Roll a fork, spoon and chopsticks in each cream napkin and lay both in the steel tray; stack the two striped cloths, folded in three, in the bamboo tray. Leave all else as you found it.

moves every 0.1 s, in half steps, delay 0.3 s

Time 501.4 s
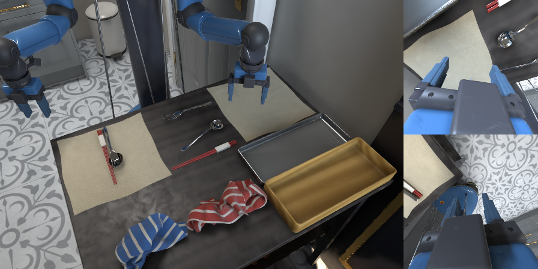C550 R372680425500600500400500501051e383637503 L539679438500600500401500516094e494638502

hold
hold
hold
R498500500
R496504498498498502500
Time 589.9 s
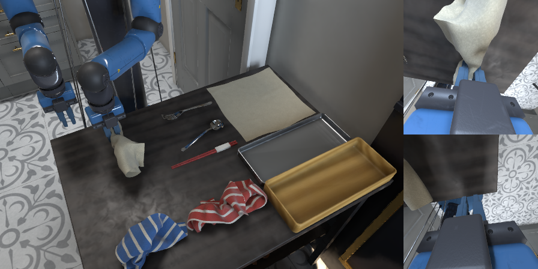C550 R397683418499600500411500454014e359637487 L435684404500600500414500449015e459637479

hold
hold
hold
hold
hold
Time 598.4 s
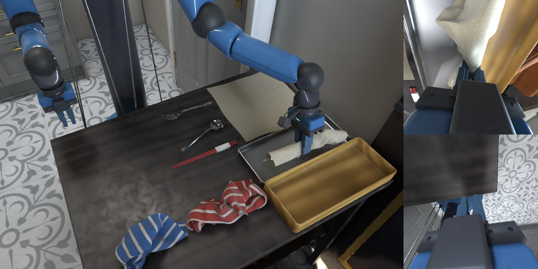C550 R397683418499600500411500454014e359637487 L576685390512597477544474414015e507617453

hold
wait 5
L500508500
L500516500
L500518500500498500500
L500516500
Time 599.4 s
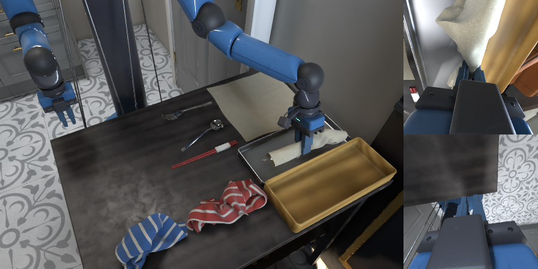C550 R397683418499600500411500454014e359637487 L576685390512597477544474414015e507617453

L500514502
L498512504
L496510506
L496510506
L498510506
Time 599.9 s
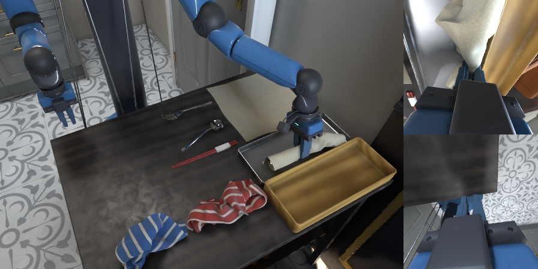C550 R397683418499600500411500454014e359637487 L576690390512597477544474414015e508616452

L496510506
L496508506
L496506506
L496506506
L496508508
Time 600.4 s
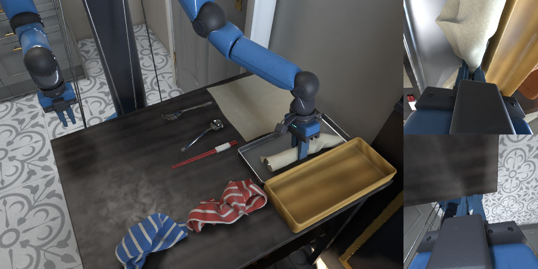C550 R397683418499600500411500454014e359637487 L576693392512597477544474414015e507617453

L496508508
L496506506
L498506506
L498506506
L496506504
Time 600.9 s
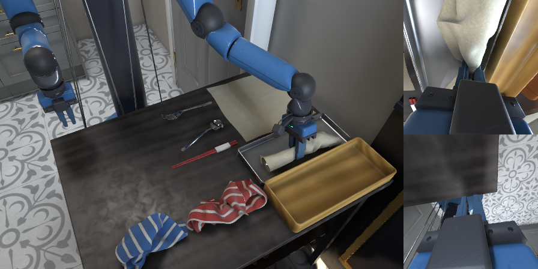C550 R397683418499600500411500454014e359637487 L575695393512597477544474414015e506618454

L496504504
L498504504
L498504504
L498504502
hold
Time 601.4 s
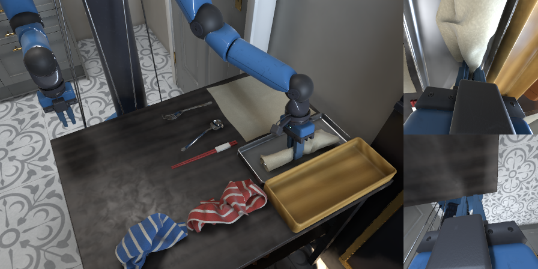C550 R397683418499600500411500454014e359637487 L574697395512597477544474414015e506619455

hold
hold
hold
hold
L500500500
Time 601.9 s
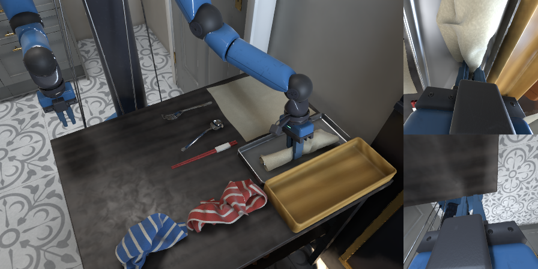C550 R397683418500600500411500454014e359637487 L574697395512596477544474414015e506619455

hold
L500500500
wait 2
L500498500
hold
L500500500
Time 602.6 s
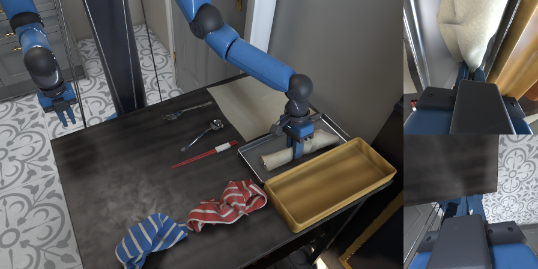C550 R397683418499600500411500454014e359637487 L574697395512597477544474414015e506619455

L500500500500500500510
L500502502
L500504502500500502517
L498504502
L498500502500502500518
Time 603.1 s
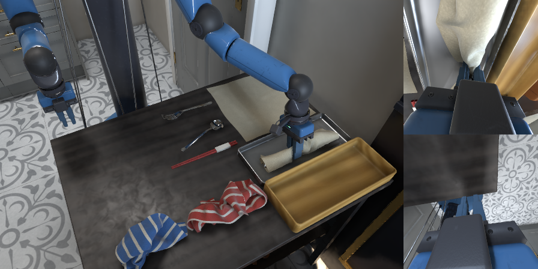C550 R397683418499600500411500454014e359637487 L574697395512597477544474414013e506619455

L498502502
L500504500500500502507
L500502500
L498504502500500500500
hold
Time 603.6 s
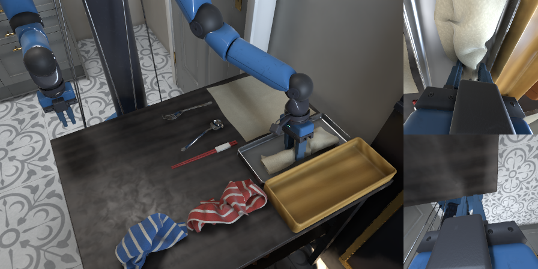C550 R397683418500600500411500454014e359637487 L574697395511597477544474414043e506619456

hold
L498502500
L498500500
L498494502
L498486504
L498478504
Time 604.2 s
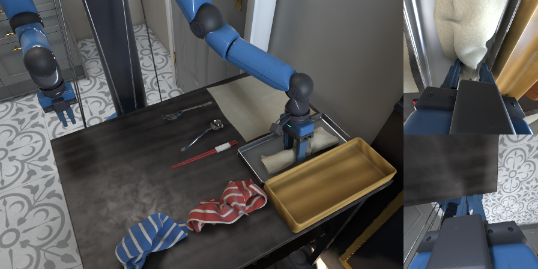C550 R397683418500600500411500454014e359637487 L574697396511597477544475414044e506619456

L496474506
L496472506500502500500
L494472506502504500500
L489470511504510500500
L483468515506518500500
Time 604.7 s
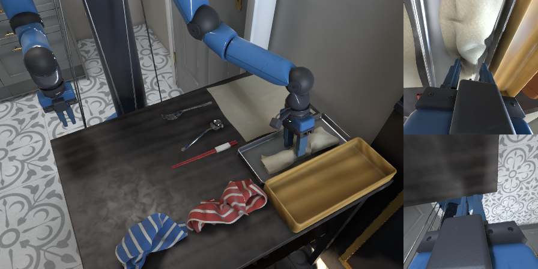C550 R397683418499600500411500454014e359637487 L573692397511597477544474414044e504621457

L479464517508524498500
L475462519510528497500
L477464519510528497500
L479468517508526500500
L485476513506520500500
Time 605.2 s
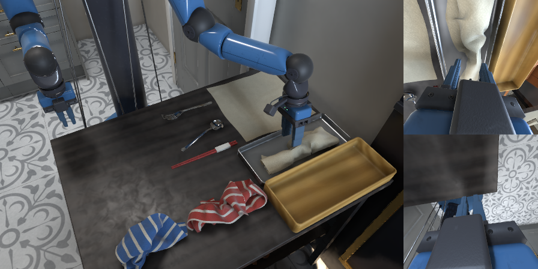C550 R397683418499600500411500454014e359637487 L569683400509598481529479407044e500624460

L490484509504512500500
hold
hold
L494502500500498500497
L462508498504492502500
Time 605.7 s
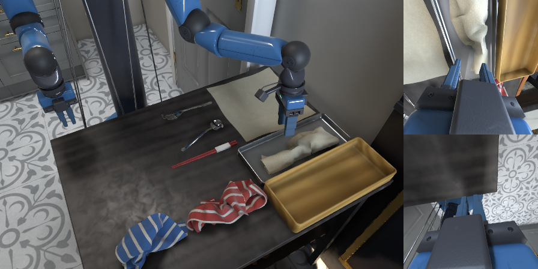C550 R397683418499600500411500454014e359637487 L564676404507599484512484402044e497626462

L426516496506486504500
L410518495506482504500
L408518495508480506497
L407520493508480506500
L410520495506482506500
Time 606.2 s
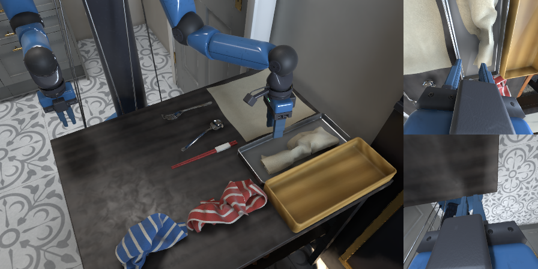C550 R397683418499600500411500454014e359637487 L554679403506599488519487403041e492628463

L410520495506482506500
L410520495506482506496
L414520495506482506500
L424520496506486506500
L444524497504490504500
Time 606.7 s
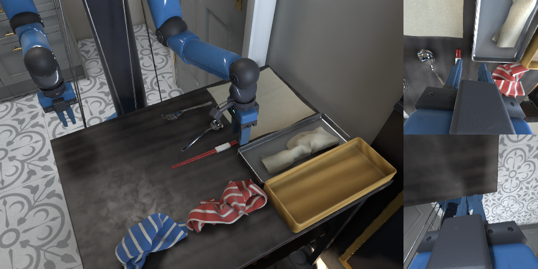C550 R397683418499600500411500454014e359637487 L528684402503600496537495407034e479633467

L464528498502494502500
L478530499
L484528499
L486526499
L488524501
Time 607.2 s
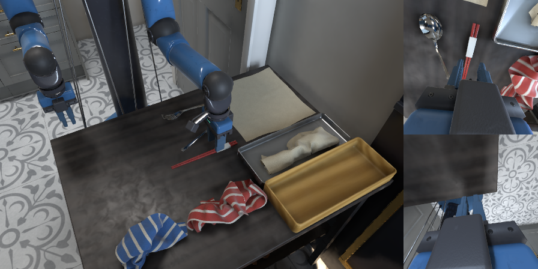C550 R397683418499600500411500454014e359637487 L512691401501600501547500412034e473635470

L492516500
L496508500
L498502500
hold
hold
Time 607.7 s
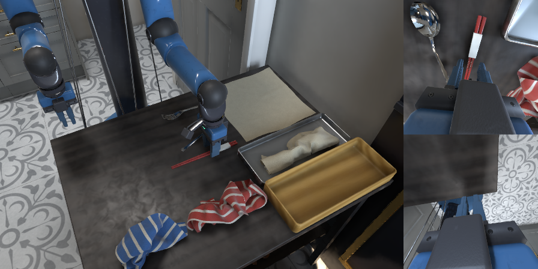C550 R397683418500600500411500454014e359637487 L509697401500600500546500411034e471635471

L500506500
L500512500500502502500
L498514500498504502500
L498512500
L500508502
hold
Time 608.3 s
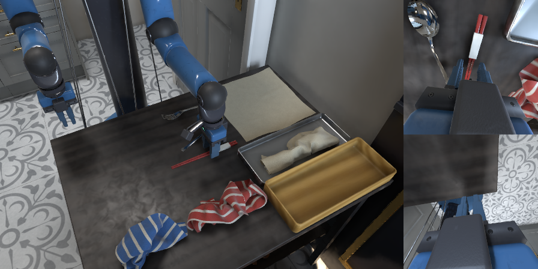C550 R397683418499600500411500454014e359637487 L509698401500600500546500411034e472635471

hold
hold
L500498500500500500497
hold
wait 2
L500500500500500500497
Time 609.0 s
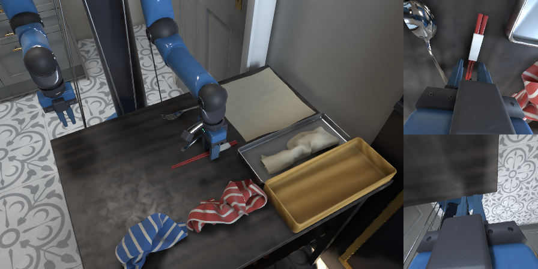C550 R397683418499600500411500454014e359637487 L509700401499600500545500411034e471635471

hold
L500500500500500500497
hold
L500500500500500500497
hold
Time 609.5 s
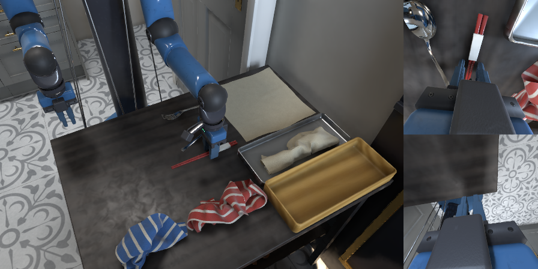C550 R397683418499600500411500454014e359637487 L509700401499600500545500411029e471635471

L500498500500500500497
hold
L498500500500500500497
hold
L500500500500500500497
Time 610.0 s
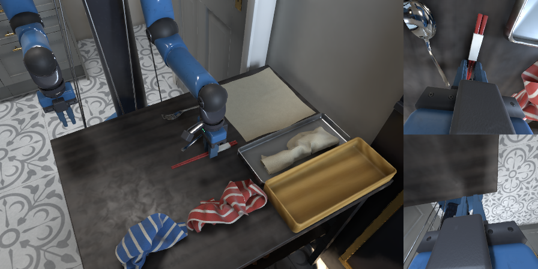C550 R397683418499600500411500454014e359637487 L509700401499600500545500411020e471635471

hold
L500500500500500500497
hold
hold
hold
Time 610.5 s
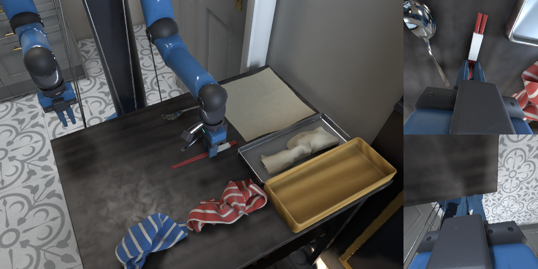C550 R397683418499600500411500454014e359637487 L509700401499600500545500411013e471635471

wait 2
L502480504
L504462508
L509458514
L515462521
L530472536
L545486554500502500500
L558494565
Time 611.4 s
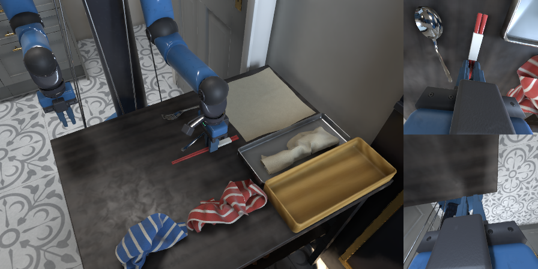C550 R397683418499600500411500454014e359637487 L510694402499600500545500411012e471636472

L564496571
L564498573502502498500
L564500573
L564498571
L564498573
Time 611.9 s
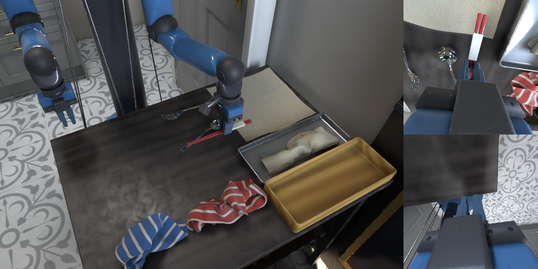C550 R397683418500600500411500454014e359637487 L523690417499600499544499410012e471636478

L564498573
L566498571
L566498571502502498500
L562500571
L560500567
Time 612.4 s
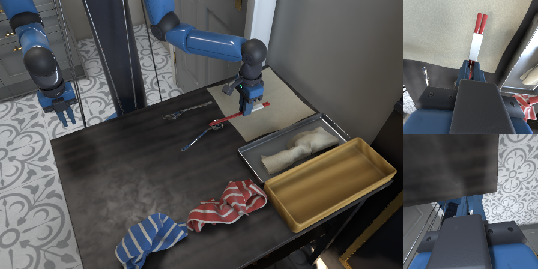C550 R397683418500600500411500454014e359637487 L540690437500600500543500410012e474636481

L551502559
L536510540500502500500
L521516523
L511520509
L504520504502500498497
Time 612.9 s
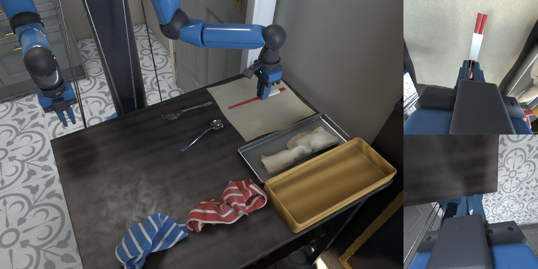C550 R397683418500600500411500454014e359637487 L557690455500600500543500409012e481635482

L502522502
L502522502500500500500
L504520502
L502518502
L502512502
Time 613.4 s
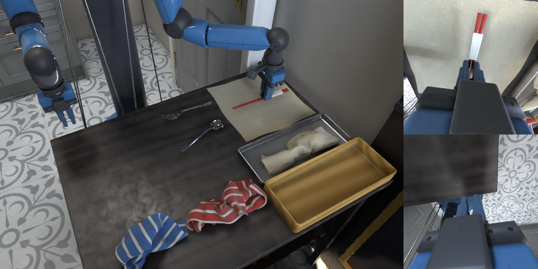C550 R397683418500600500411500454014e359637487 L560696459501600500542500409012e483635482

L500506500
L500502500
hold
hold
L500500500500500500518
